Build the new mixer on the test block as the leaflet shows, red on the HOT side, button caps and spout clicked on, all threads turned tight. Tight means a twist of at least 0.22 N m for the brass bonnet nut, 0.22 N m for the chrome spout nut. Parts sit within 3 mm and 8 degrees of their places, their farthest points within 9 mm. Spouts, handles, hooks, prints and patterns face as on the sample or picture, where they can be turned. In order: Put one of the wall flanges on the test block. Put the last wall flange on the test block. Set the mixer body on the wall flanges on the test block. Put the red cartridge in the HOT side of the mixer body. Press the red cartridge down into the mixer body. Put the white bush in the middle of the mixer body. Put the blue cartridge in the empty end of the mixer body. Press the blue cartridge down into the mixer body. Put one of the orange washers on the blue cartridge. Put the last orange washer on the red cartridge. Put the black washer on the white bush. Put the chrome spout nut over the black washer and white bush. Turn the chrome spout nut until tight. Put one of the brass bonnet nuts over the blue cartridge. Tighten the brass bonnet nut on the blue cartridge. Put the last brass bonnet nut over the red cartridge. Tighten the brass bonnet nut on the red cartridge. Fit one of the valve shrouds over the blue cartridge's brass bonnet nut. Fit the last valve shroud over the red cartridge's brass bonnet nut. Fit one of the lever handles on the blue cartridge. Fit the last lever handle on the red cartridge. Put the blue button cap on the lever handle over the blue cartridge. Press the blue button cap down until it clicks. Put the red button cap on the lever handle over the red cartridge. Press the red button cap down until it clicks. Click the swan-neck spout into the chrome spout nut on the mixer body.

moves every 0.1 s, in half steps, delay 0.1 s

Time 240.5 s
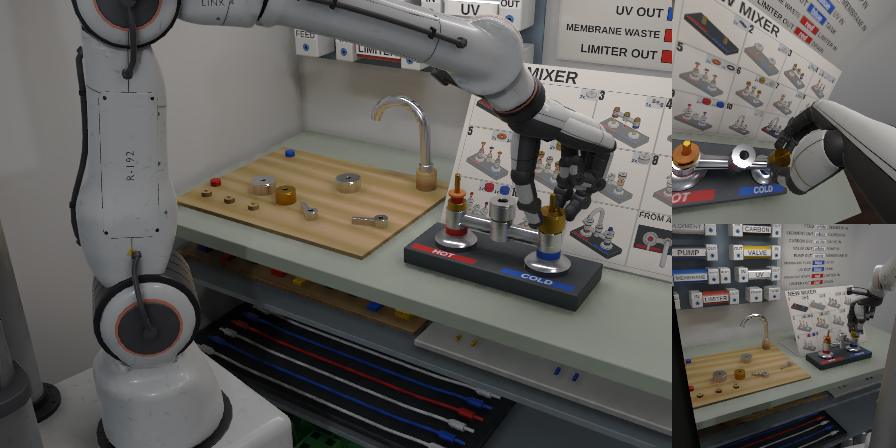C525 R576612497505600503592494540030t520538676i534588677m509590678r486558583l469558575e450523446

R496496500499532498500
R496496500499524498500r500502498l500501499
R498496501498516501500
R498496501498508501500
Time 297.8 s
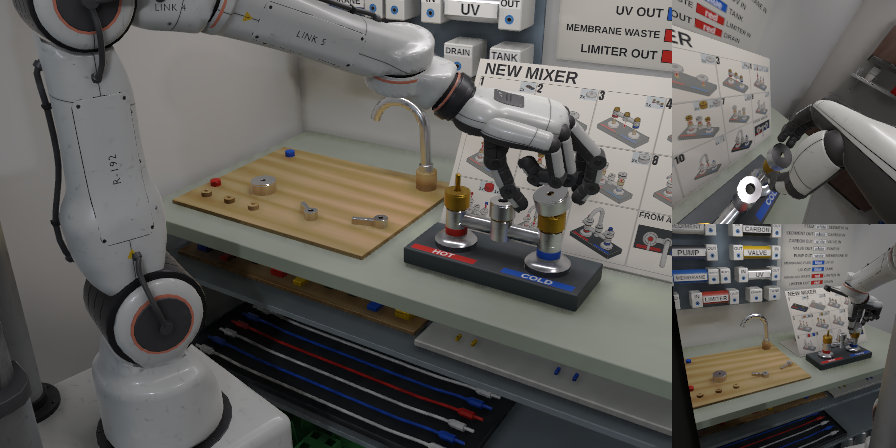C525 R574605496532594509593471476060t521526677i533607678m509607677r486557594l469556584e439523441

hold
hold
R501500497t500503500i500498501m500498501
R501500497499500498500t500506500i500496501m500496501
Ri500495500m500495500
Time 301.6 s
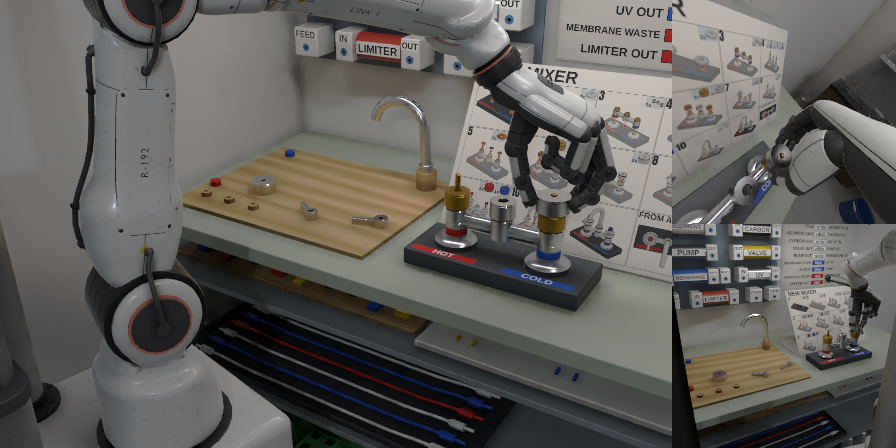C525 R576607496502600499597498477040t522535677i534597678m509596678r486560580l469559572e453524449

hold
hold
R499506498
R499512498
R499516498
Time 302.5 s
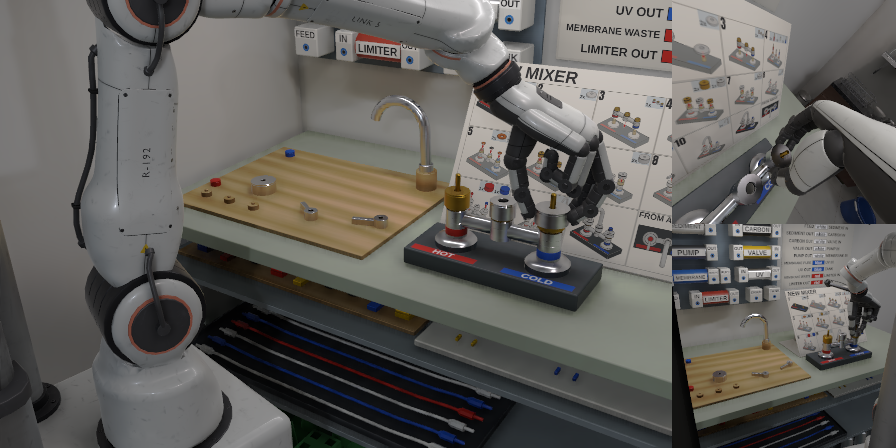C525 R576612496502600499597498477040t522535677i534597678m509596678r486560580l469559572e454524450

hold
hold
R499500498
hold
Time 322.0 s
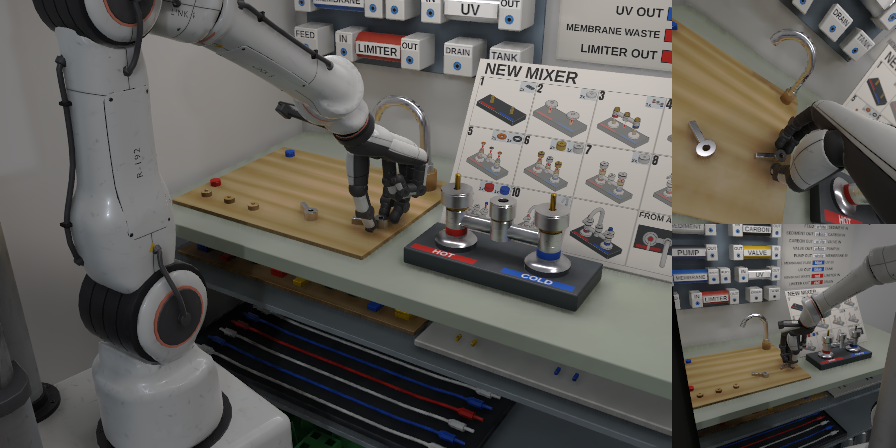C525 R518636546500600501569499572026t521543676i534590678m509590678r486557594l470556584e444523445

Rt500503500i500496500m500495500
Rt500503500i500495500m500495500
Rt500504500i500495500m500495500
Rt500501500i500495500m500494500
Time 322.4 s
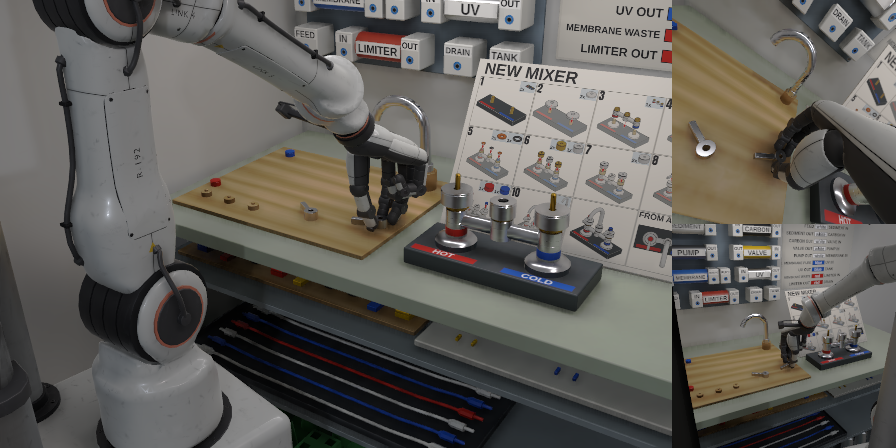C525 R518636546500600501569499572018t522545676i534585678m509584678r486557594l470556584e444523445

Rt500502499i500499499m500498499
Rt500509497i499497498m500496497r500500497l500500498
Rt501516495i499495498m499495496r500500496l501500496
Rt501513497i499496499m499495498r500500496
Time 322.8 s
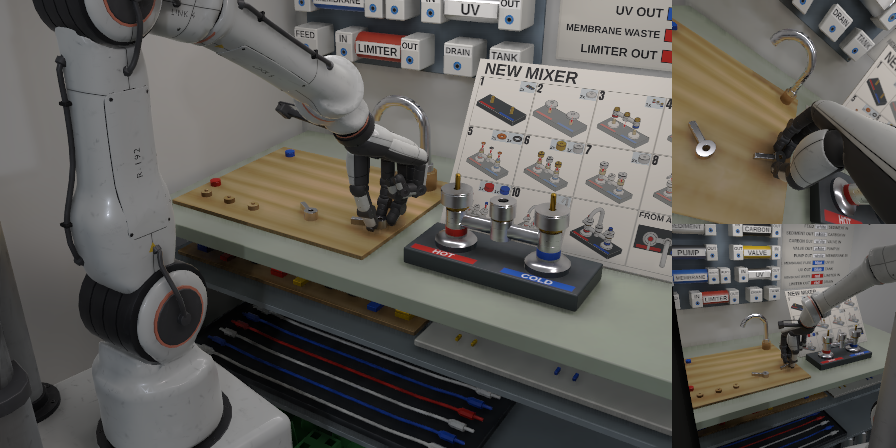C525 R518636546500600501569499572015t522546676i534584677m509582678r486557593l470556583e444523445

Rt501511497r500500496l501501496
Ri499495499r500500496l501501496
Rm500494497r500501496
Rt500510497i499494498r500501496l500501497
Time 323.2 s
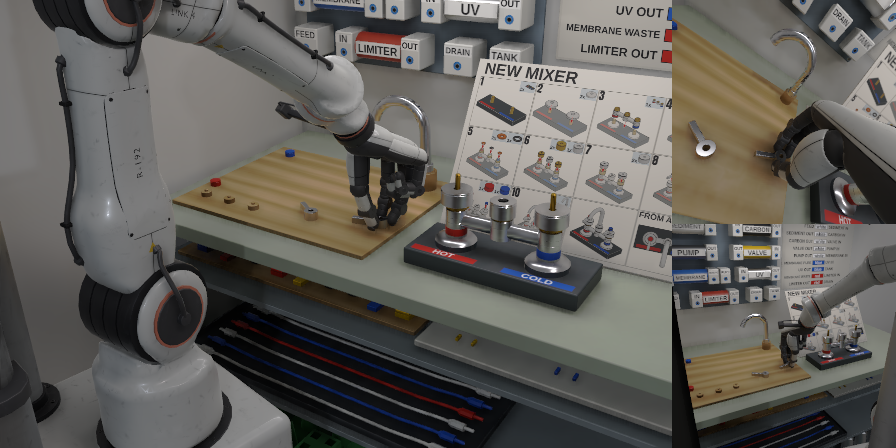C525 R518636546501600501569499572014t522548676i534584678m508582678r486557587l470557578e444523445

R502498499r500501496l500501497
R500486500t500511497r500501496l500501497
R499470498500498500500t500512497r500501496l500501497
R501446497
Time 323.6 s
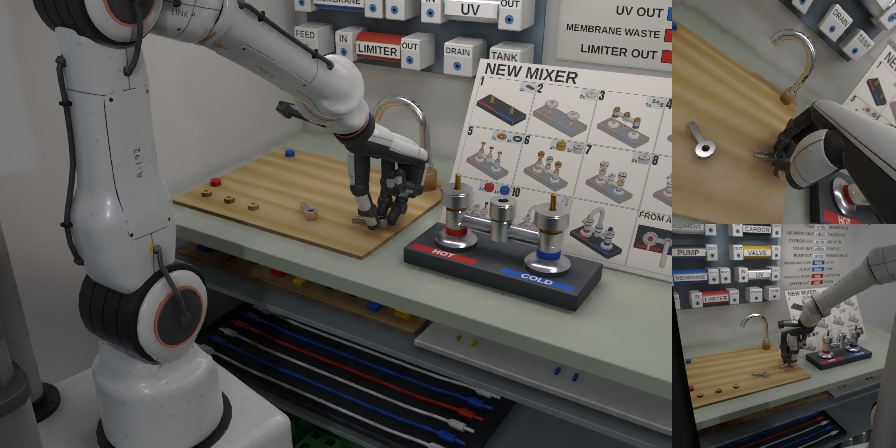C525 R518634546501600501569499573014t522547676i534583678m508582677r486558583l470558575e443523444

R504424496r499502498l500501498
R506404495500496500500t501514496i498494498m500493497l500501499
R511394490500492500500t501515496i498493498r499502499
R519392484498488501500r500502499
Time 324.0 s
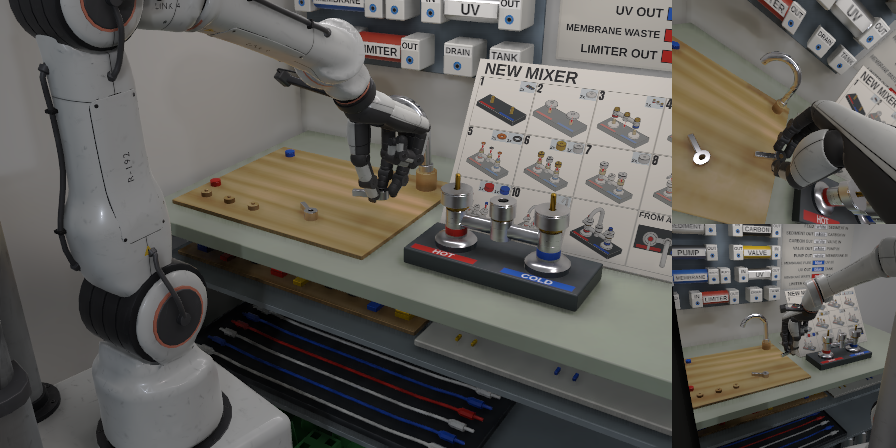C525 R519617546501600501567499574014t522548676i533583678m509582677r486560580l469559572e439523438

R528398475499482503500
R538418465501476502500
R548442458501470502500
R555466454501466502500
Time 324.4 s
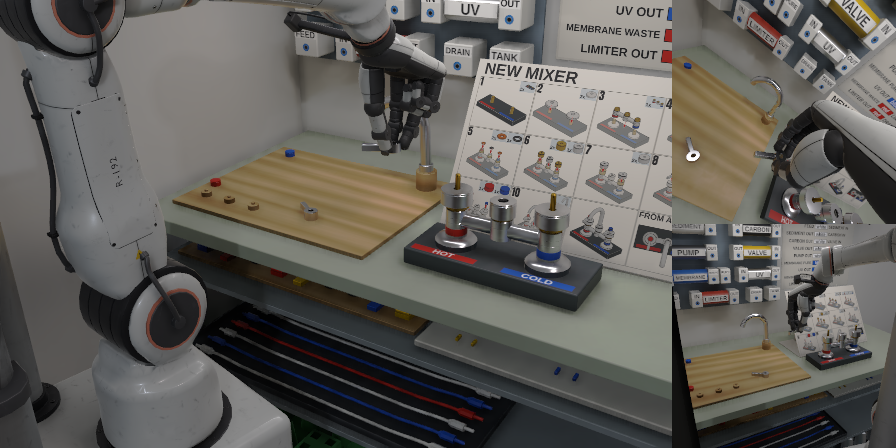C525 R526597540500600501555499584013t522548676i533584678m509582678r486561579l469560572e437523438

R558486451501464502500
R559496448501464502500
R557500449501464502500
R557500449500464500500
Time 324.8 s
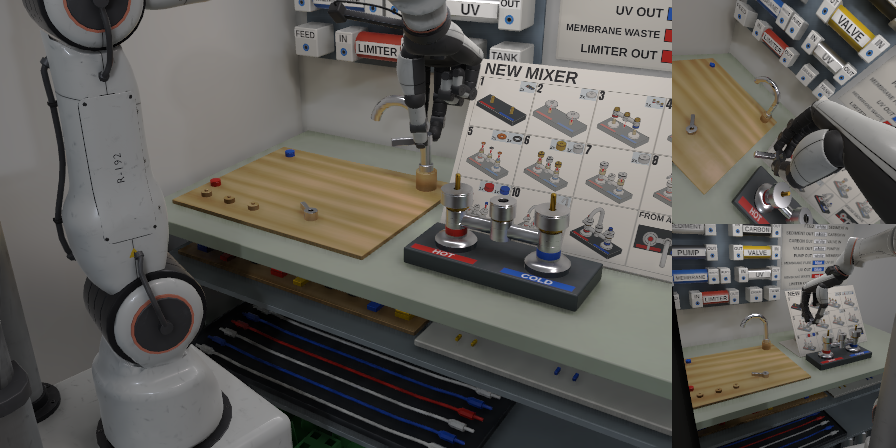C525 R538593529499600503530498595013t522548676i533584678m509582678r486561579l469560572e445523445

R559502448500464500500
R560502450501464502500
R558502451499464503500
R557502449498464501500
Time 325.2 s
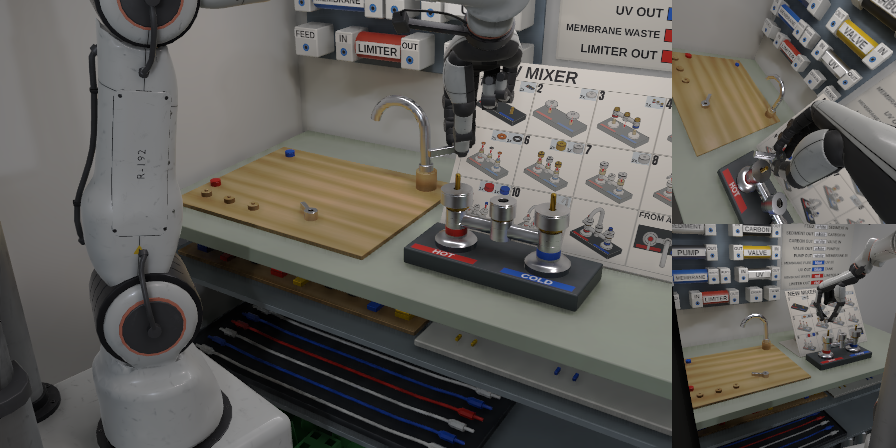C525 R550593519498600504503496600013t522548676i533584678m509582678r486561579l469560572e461525450

R557502449498462501500
R555502450499462503500t500514495
R557502449499464503500
R555502450497466504500
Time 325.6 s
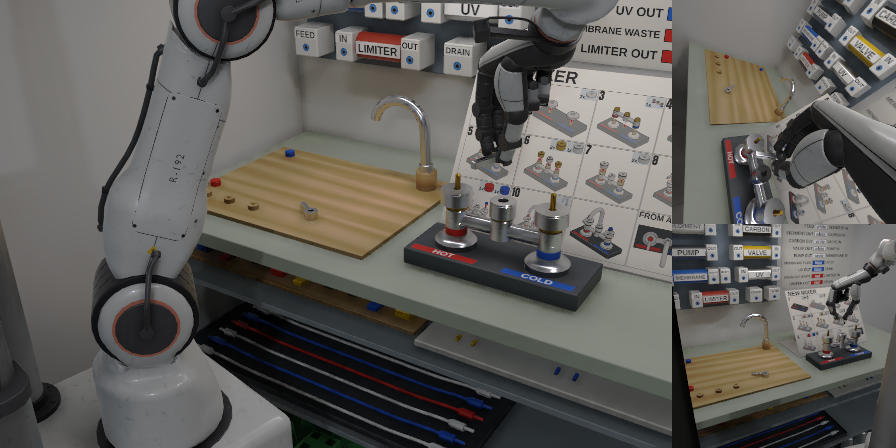C525 R563593508496600504474495596013t522548676i533584678m509582678r486561579l469560572e481532452

R551502454496466502500
R545502460498470501500
R536502469498476501500
R524502477496484502500
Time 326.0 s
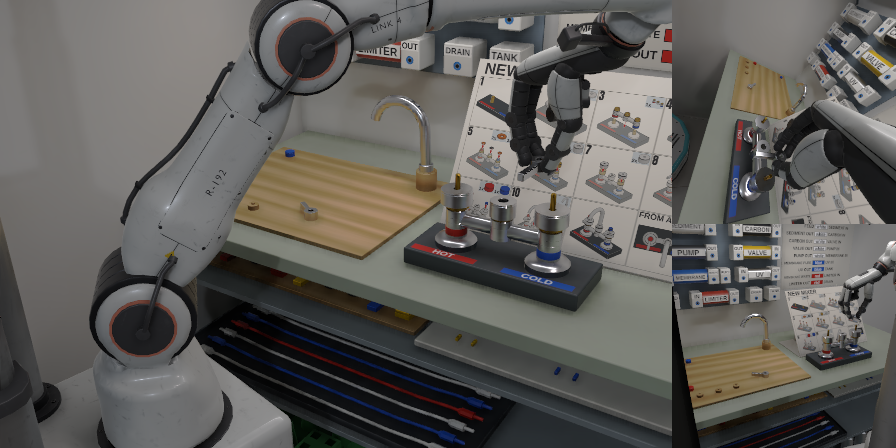C525 R574593498495600504452494588013t522548676i533583678m509582677r486561579l469560572e498542453

R512502487496490502500
R504500496
R501500497498498501500
hold
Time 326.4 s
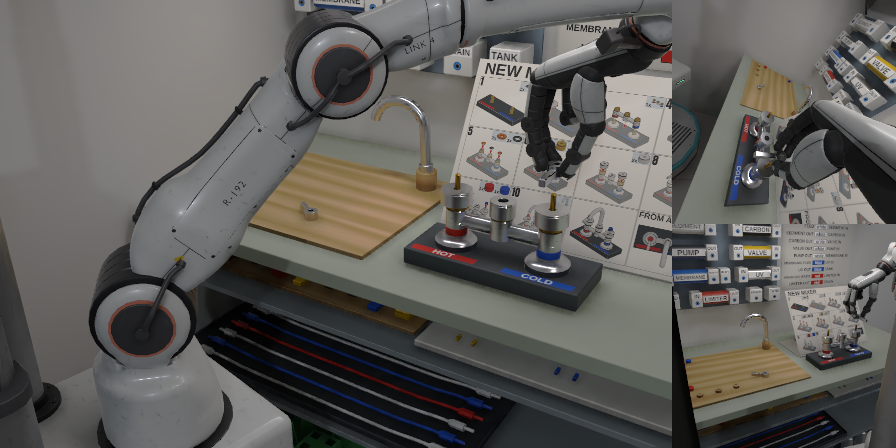C525 R577593496494600503447494584013t522548676i533583678m509582677r486561579l469560572e502546453

R499498498
hold
hold
hold
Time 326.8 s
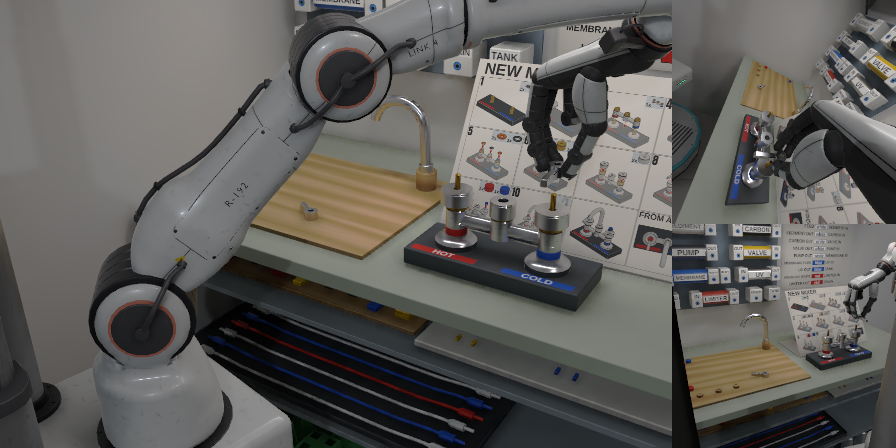C525 R577593496493600502447494584013t522548676i533583678m509582677r486561579l469560572e503546453

hold
R496498500
hold
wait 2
R497504499501502497500
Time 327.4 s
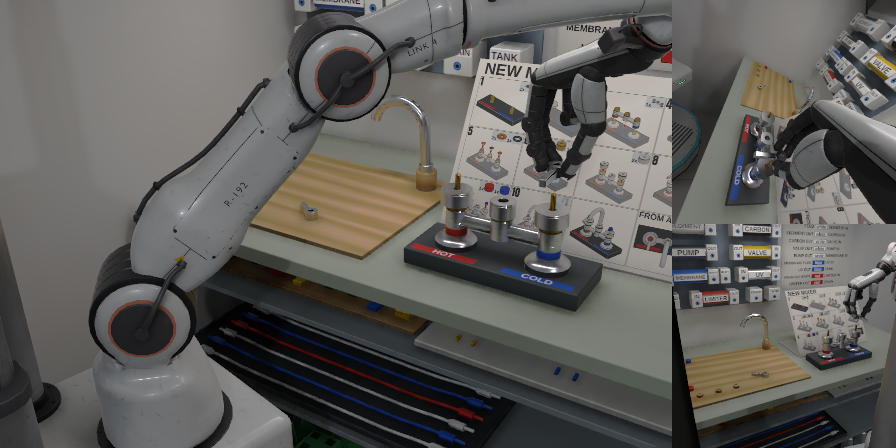C525 R577593496493600502447494584013t522548676i533583678m509582677r486561579l469560572e502546453

R497512499t499514496i499492497
R496518500501504497500
R497524499503504496500
R497516499
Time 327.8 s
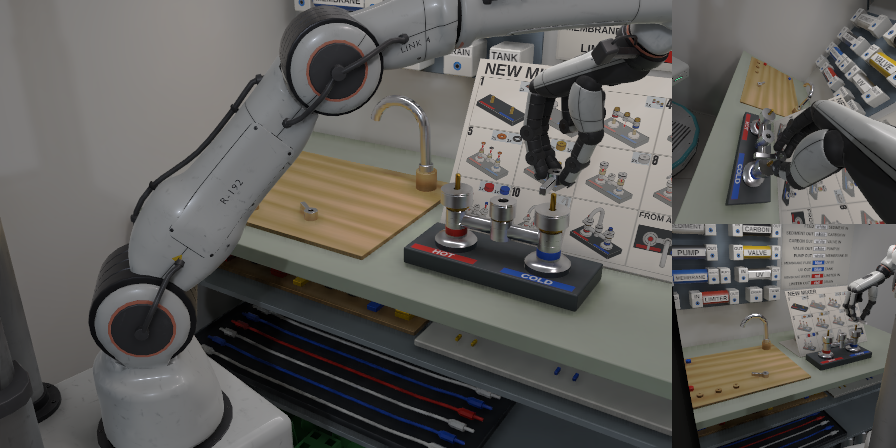C525 R577598496495600503449495586013t520548676i534582677m509582677r486561579l469560572e499543452

R497508499501502497500
R497504499
hold
hold
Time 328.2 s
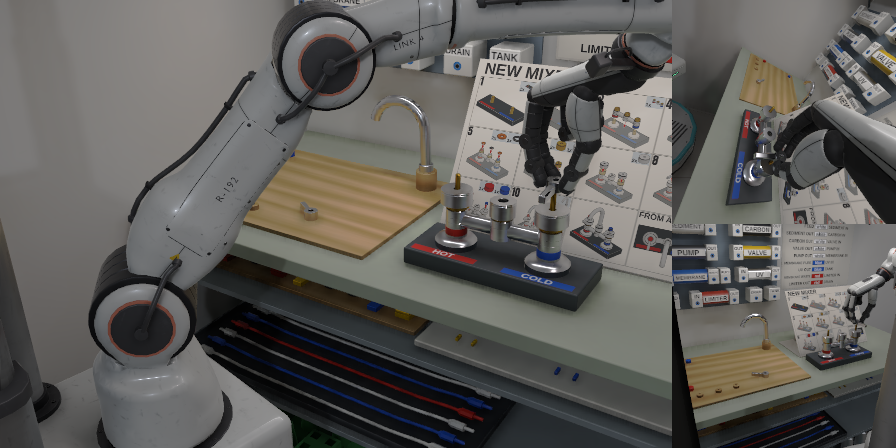C525 R577599496496600504449495586013t520548676i534582677m509582677r486561579l469560572e498543452

R497502499497502499500t501518494i498492497m500492496
R496506500495502498500t502522493i498490497m500490496
R496510500496502500500t502523492i498490496m500489495
R497512499i498489496
R497518499m499489495
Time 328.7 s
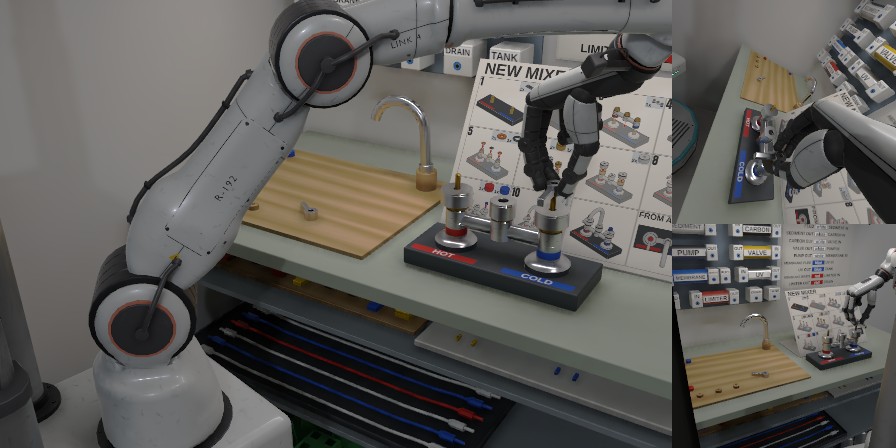C525 R576601496497600501450497587013t521548676i534582677m509582678r486561579l469560572e498542453

R497524499
R497528499
R497532499
R497528499
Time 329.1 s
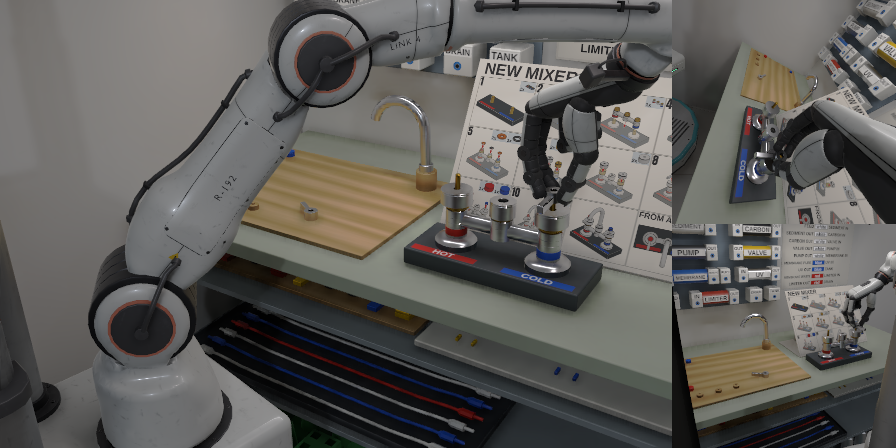C525 R576605496497600501451497587012t521548675i534582677m509582677r486561579l469560572e497542453

R497522499
R497518499
hold
hold
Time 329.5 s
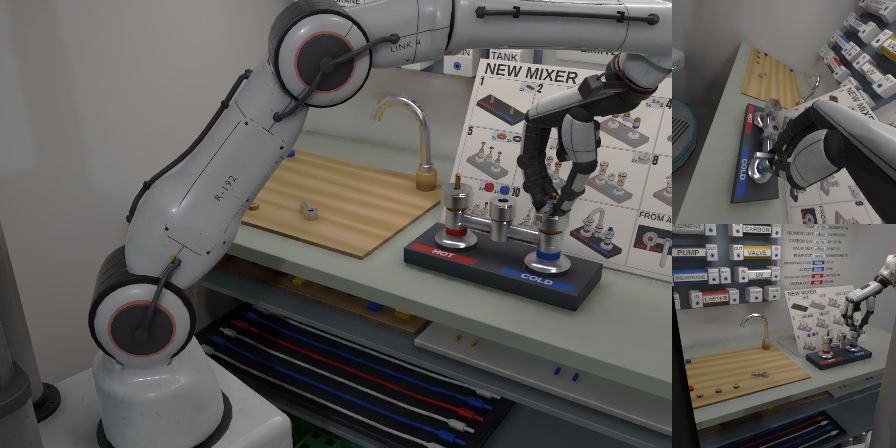C525 R576607496497600501451498587012t521548675i534582677m509582677r486561579l469560572e497542453

Rt501511497i499495498m500494498
Rt500501500i500499500m500499500
Rt500499500i500501500m500501500
Rt500499500i500502500m500502500
Rt500498500i500503500m500502500
R499514498t500497500i500503500m500503500
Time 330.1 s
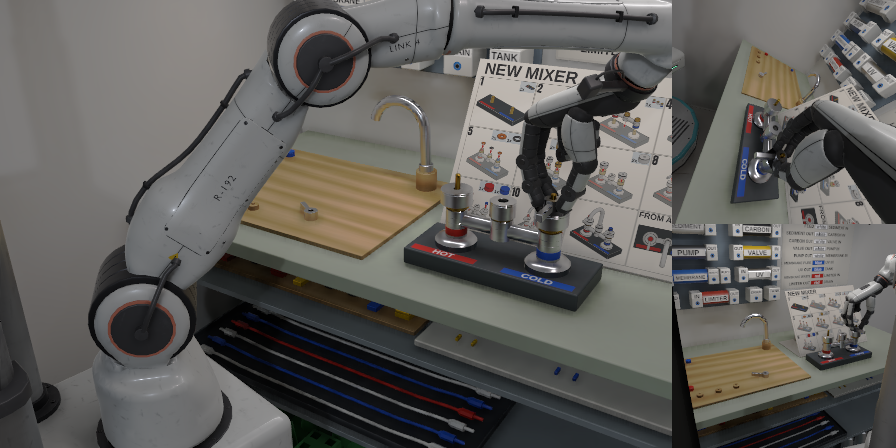C525 R576607496497600501451498587016t520547675i534584677m509584677r486561579l469560572e497542453

Rt500496500i500503500m500503500
R499512498m500503500
R499504498t500496501i500502500
R499494498t500501500i500503501
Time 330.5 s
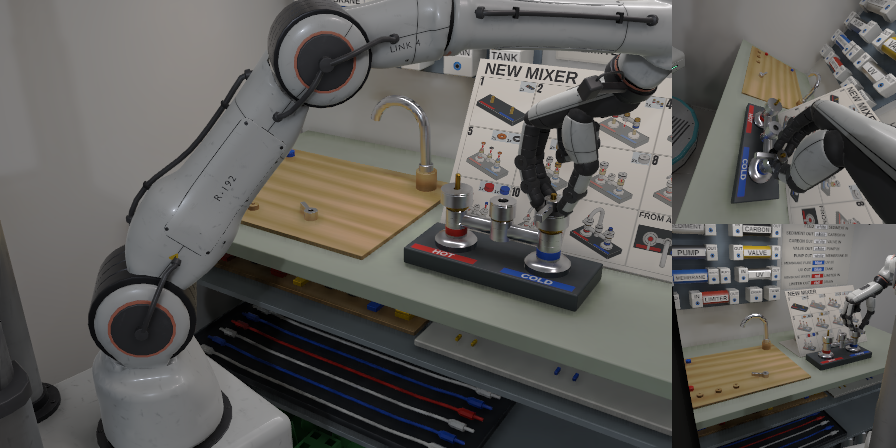C525 R576607496497600501451497587020t520544675i534585676m508585676r486561579l469560572e498542453

R499480498499500498500i500503501m500502501
R499470498m500502501r500499502l500499502
R498474496499500498500t501500501m500502501r500500505
R499486498t501499501i500501500r500499506l501497507
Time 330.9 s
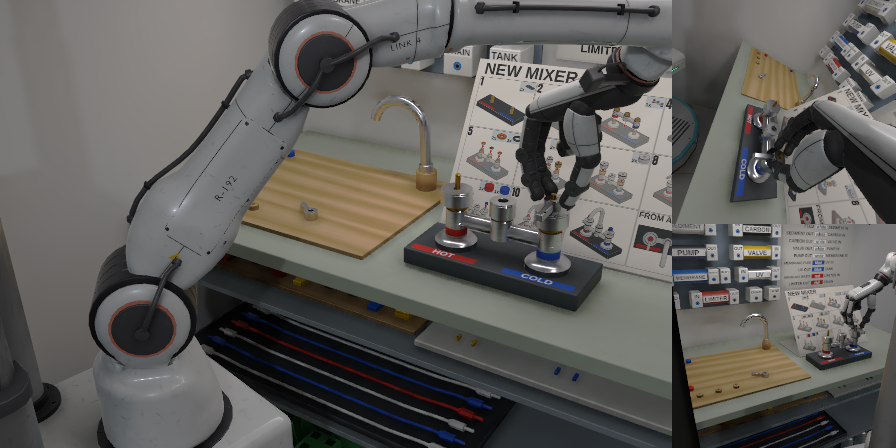C525 R577603496498600501450498587022t520545675i534588677m508588678r486561581l469559573e497542452

R497492499m500501500r500495507l501498504
R497496499t500499501r500496506l501498507
R497496499i500501501r500498506l501499506
Rr500501505
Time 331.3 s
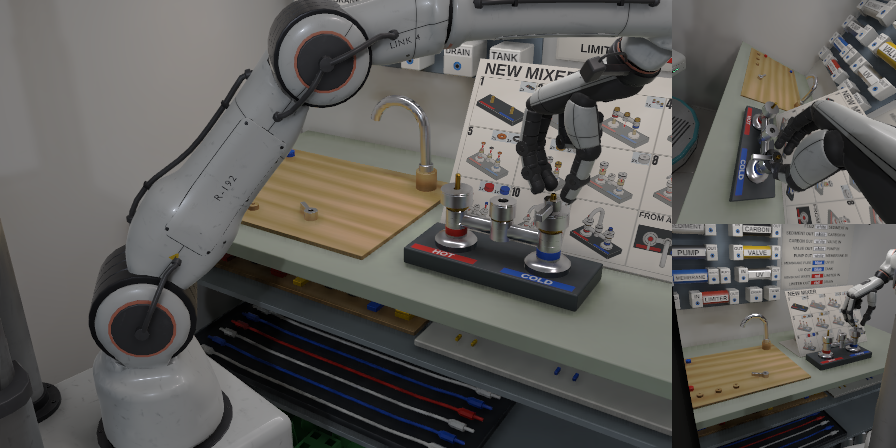C525 R577602496498600501450498587025t521543677i534589677m509590678r486556589l469556580e497542453

Rm500501500r500500503
Rr500500502l500500501
Rl500500501
R497488499
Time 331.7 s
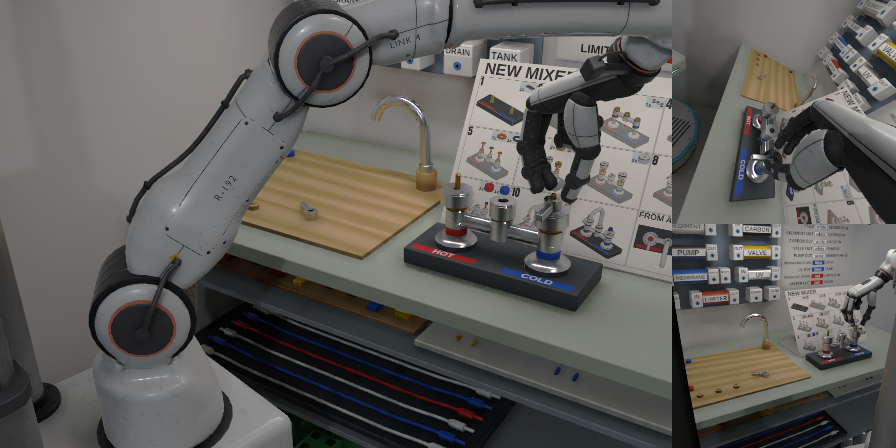C525 R577602496498600501450498587026t521543677i534590678m509590678r486557594l470556584e497542453

R494480501500502500500t500498500i500502500m500502500
R481478512500510500500t500496500i500504500m500504500
R466482521500520500500
R451486531499530498500
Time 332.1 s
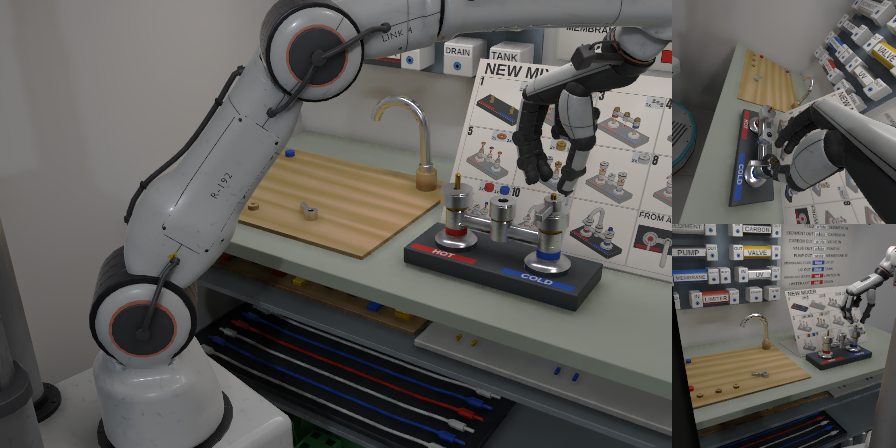C525 R573598498497600500457499590033t521540677i534593678m509594678r486557594l470556585e492538452

R442492536501536497500
R437496540502536499500
R437498540502536499500
R437498540502538499500
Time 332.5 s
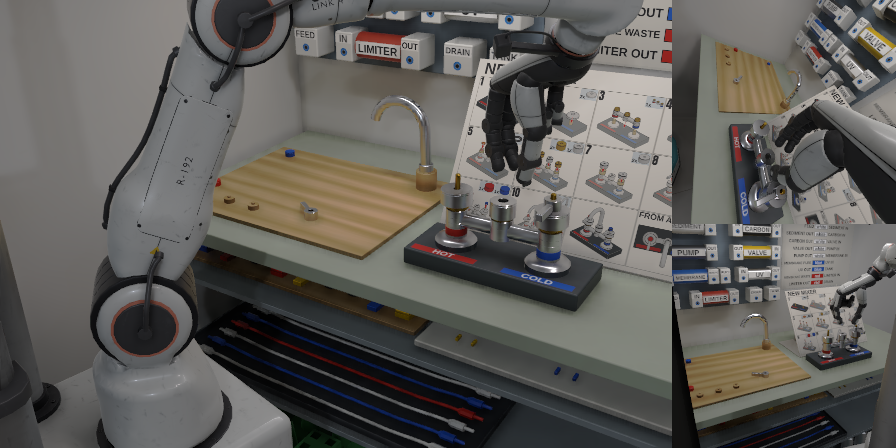C525 R561598507498600500483500599034t521539677i534594678m509594678r486557594l470556585e473528451

R436496538502538499500
R438498538501538497500
R439498539501538497500
R439498539502536499500
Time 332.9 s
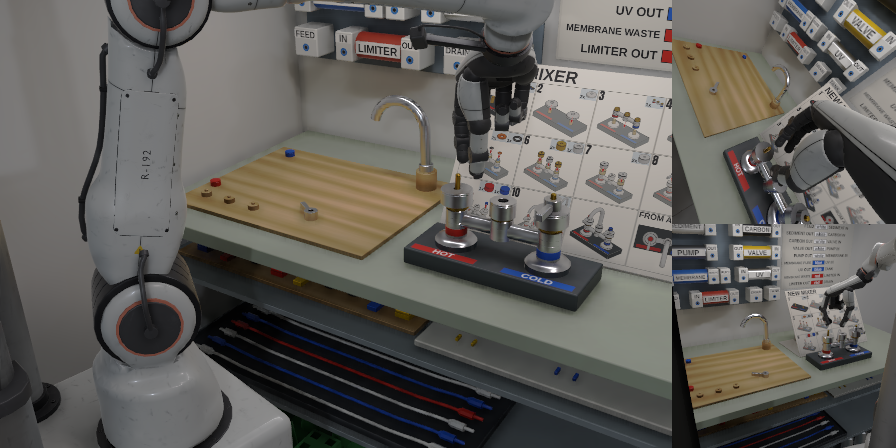C525 R548598515499600500512500599034t521539677i534594678m509594678r486557594l470556585e453523447

R437498540502536499500
R439498539501536497500
R439498539501538497500
R441498538502536499500
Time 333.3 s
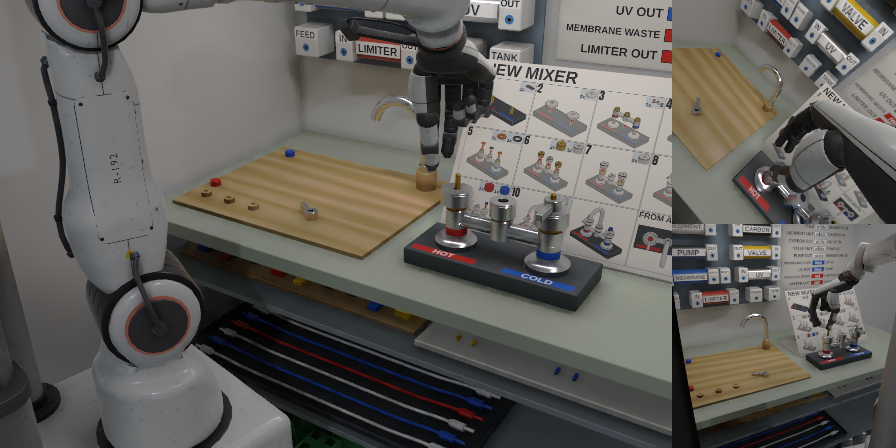C525 R535598524500600500540500592034t521539677i534594678m509594678r486557594l470556585e438523441

R441498538502536499500
R446498536502534499500
R446498536502532499500
R448498535500532500500
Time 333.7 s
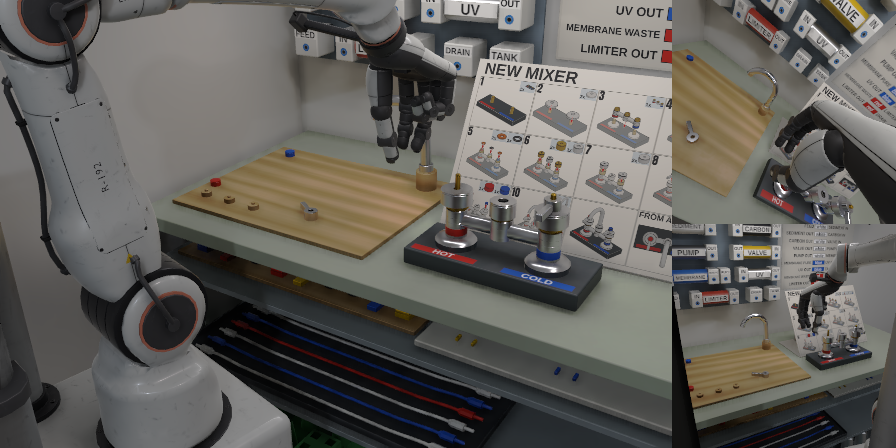C525 R523598533501600500562500578034t521539677i534594678m509594678r486557594l470556585e431524432

R448498535500532500500
R448500535501532502500
R445500537501534502500
R444500539500536500500
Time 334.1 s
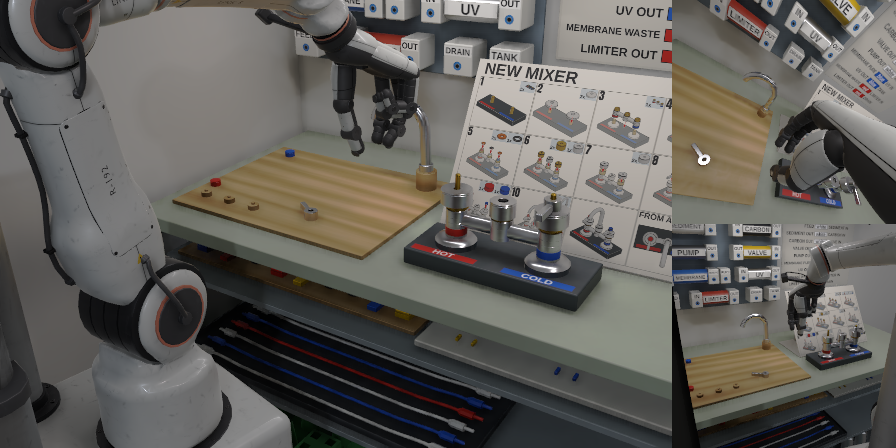C525 R511598540501600500580499560034t521539677i534594678m509594678r486557594l470556585e434524428

R444502539500536500500
R442510540500538500500
R444522539500538500500
R444540539500536500500
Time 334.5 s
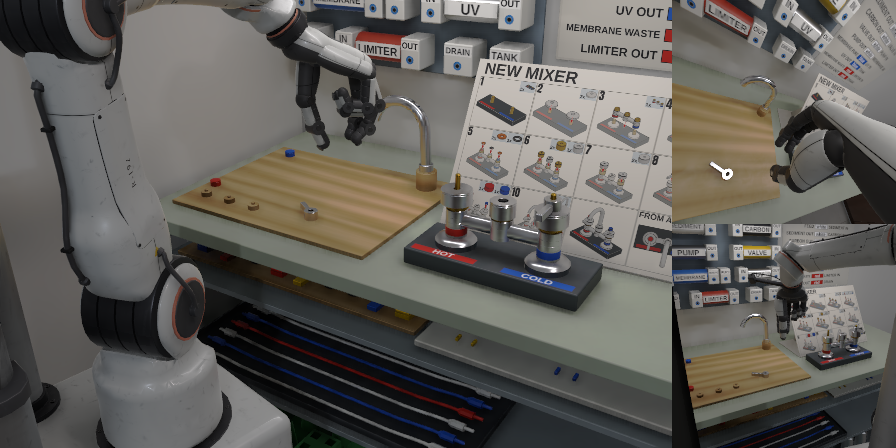C525 R499600550503600500594497534034t521539677i534594678m509594678r486557594l470556585e441523434

R448564535499532503500
R455580531499528503500
R470586521499520503500
R485580510501510502500
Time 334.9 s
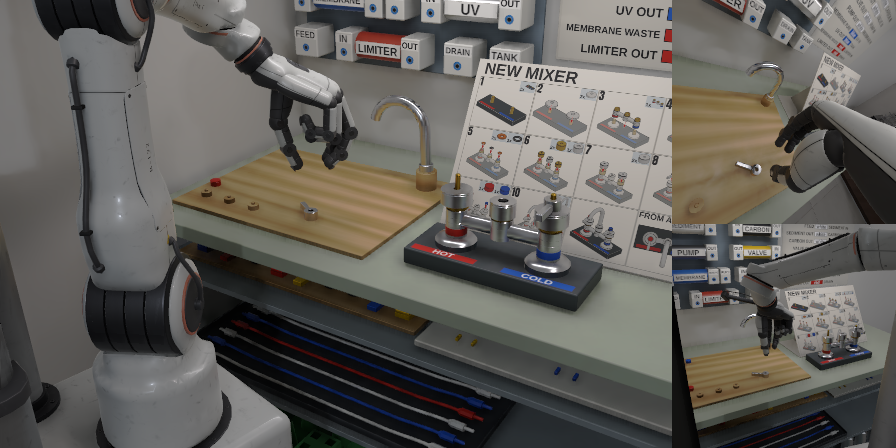C525 R489616556503600499599497514034t521539677i534594678m509594678r486557594l470556585e444523449

R492564502501504502500
R496546497501502502500
R501528497
R501514497
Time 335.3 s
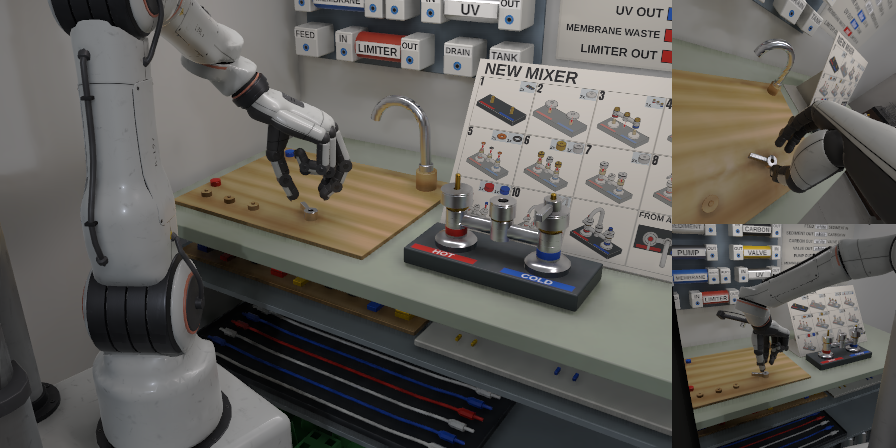C525 R488627557503600499599498511034t521539677i534594678m509594678r486557594l470556585e444523454

R501506497
hold
R502500499
hold
hold
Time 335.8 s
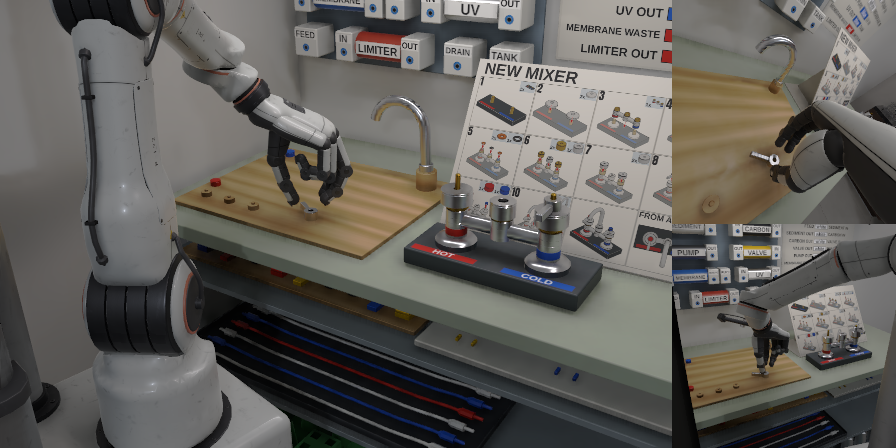C525 R488628557502600500599498512034t521539677i534594678m509594678r486557594l470556585e444523454

hold
hold
R501498497
R503498496
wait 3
R501506497
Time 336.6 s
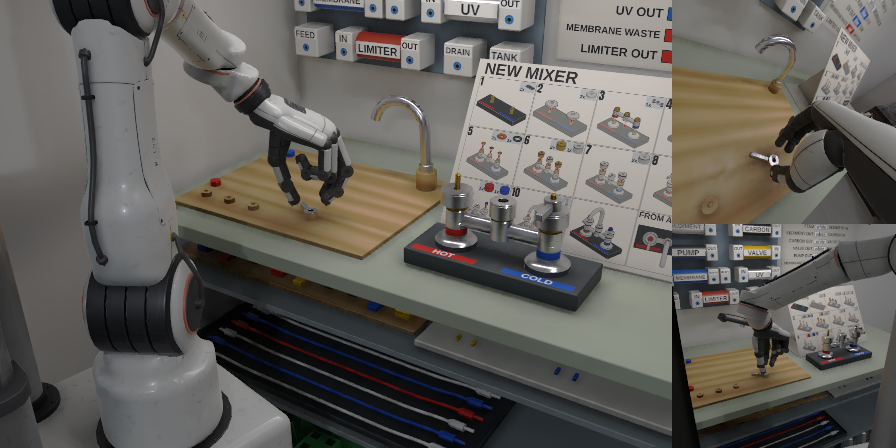C525 R488628557502600500599498512034t521539677i534594678m509594678r486557594l470556585e444523454

R501516497
R501526497
R501530497
R501522497
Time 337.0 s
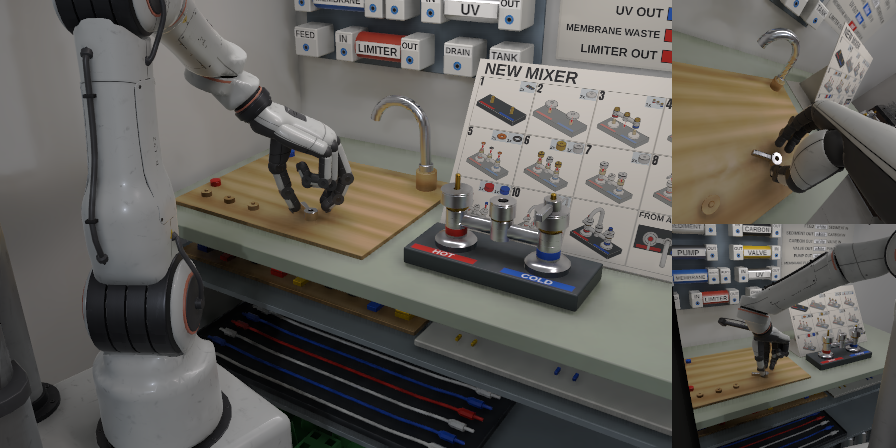C525 R488633557502600499599498512034t521539677i534594678m509594678r486557594l470556585e444524456

R501512497
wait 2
R501500497
hold
Rt501500500
hold
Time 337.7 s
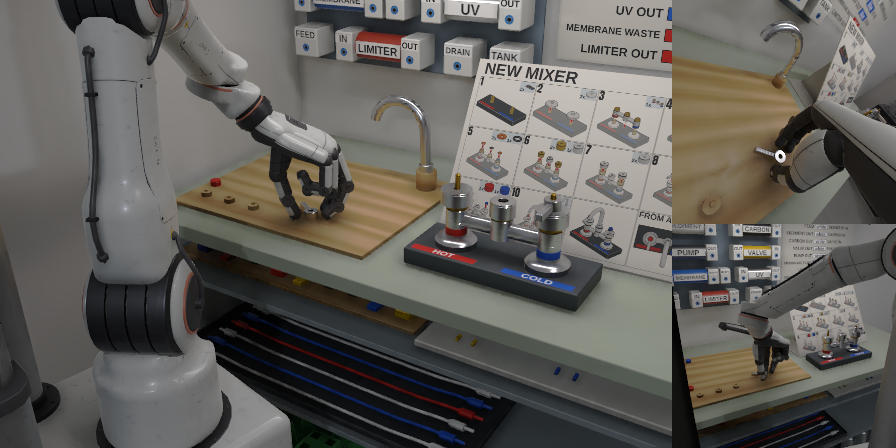C525 R488635557502600500599498512034t521539677i534594678m509594678r486557594l470556585e444524457

Rt501505500i500496500m500497500
Rt500506500i500493500m500495500
hold
Rt500506500i499493500m500495500
Rt500505500i499493500m500495500
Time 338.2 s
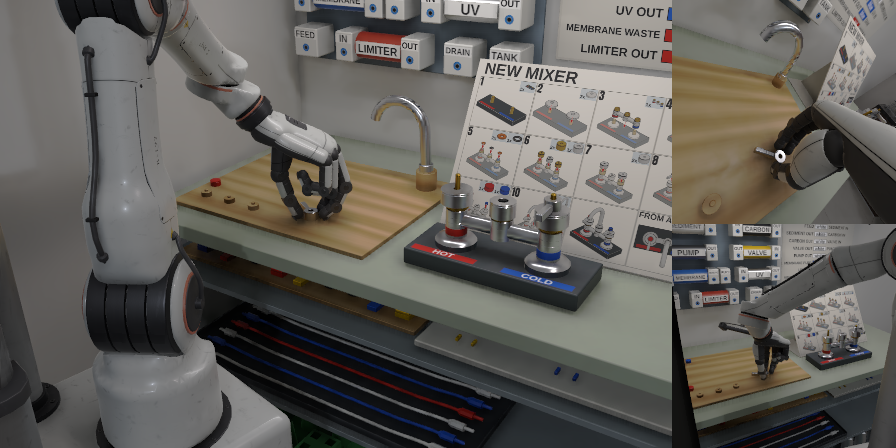C525 R488635557502600500599498512022t521544677i534587679m509589678r486557594l470556585e444524457

Rt500506500i500493500m500495500
Rt500501499i500498499m500495500
Rm500495500
Rm500498500
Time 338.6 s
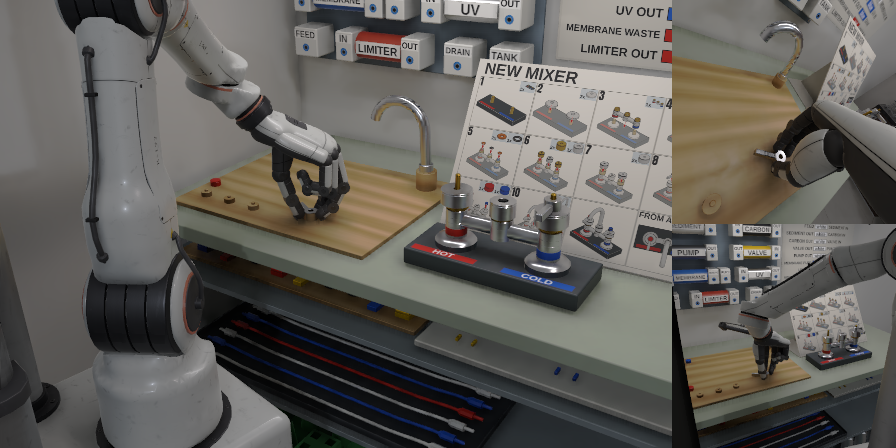C525 R488635557502600500599498512017t521545677i534584678m509583678r486557594l470556585e444524457

Rt501510498i499493499m500499499r500500499l501500499
Rt501516497i499491498m500497498r500500496l501500496
Rt501516496i499491498m500496497
Rt502515496i498491497m500495497r500500496l501501496
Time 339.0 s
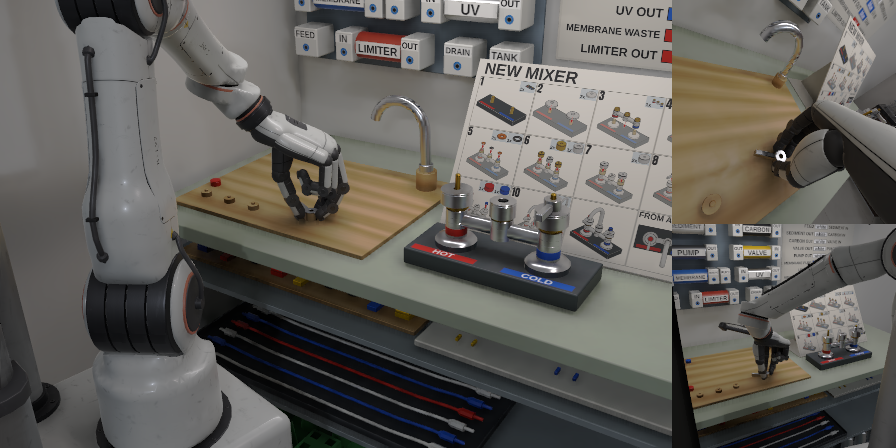C525 R488635557502600500599498512014t521548677i535582679m509583678r486557591l470556581e444524457

Ri498490497r500500496l501501496
Rt502515496m500494498r500500496
Rr500501496l500501497
Rt503515496r499501496l500501497
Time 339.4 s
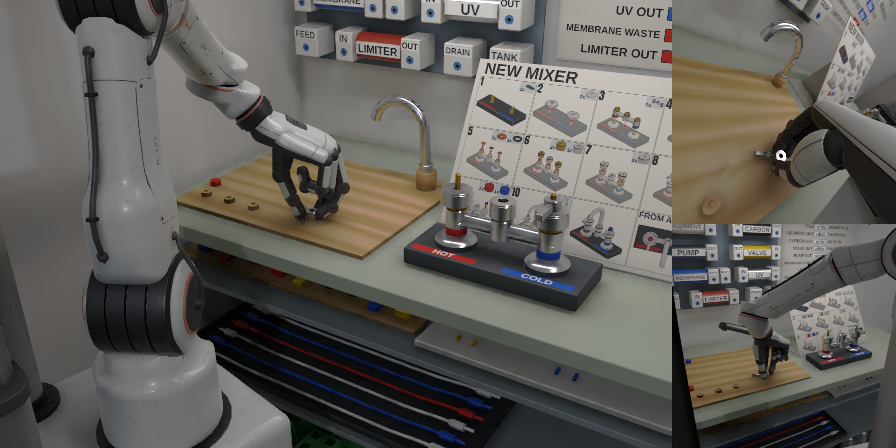C525 R488635557502600500599498512013t520548677i535582679m509583678r487557586l470557577e444524457

R500498500t503516495r499501496l500501497
R500488500i497490496m500494497r499501496l500501497
R501474497t503517495i497489496l500501497
R501448497r500502498l500501498
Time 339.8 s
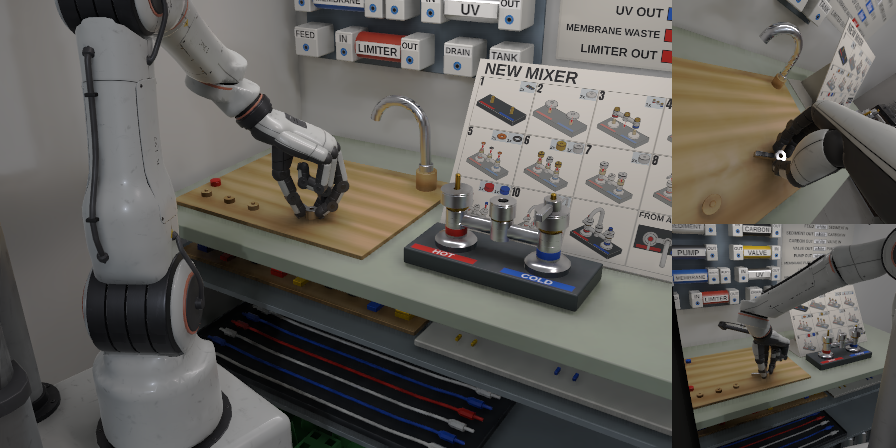C525 R488633557502600500599498512013t521548677i535582679m509583677r486558581l469559574e444524456

R503424496500498500500
R506406495500494500500t503518494i497488496m499493497r500502499
R510396493500492500500r499502499
R516396487500486500500
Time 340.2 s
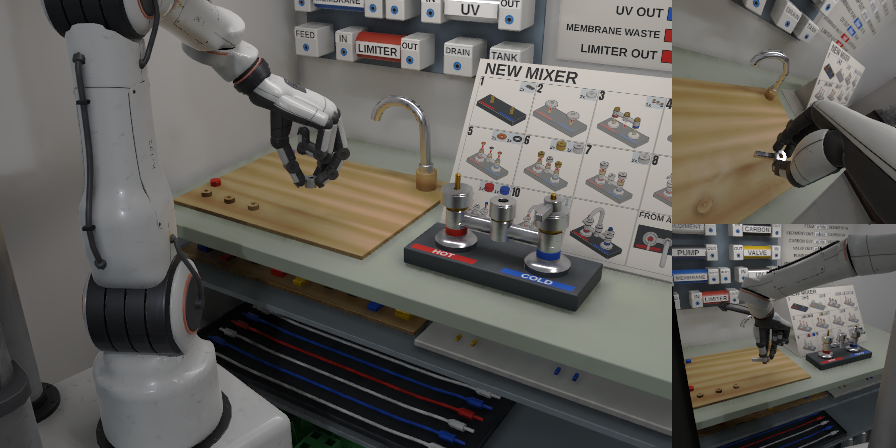C525 R489614556503600500599497515013t521549677i534582679m508583677r486560580l469559573e443523447

R521400483500478500500
R528420479502472499500
R533438477502468499500
R536464473500464500500
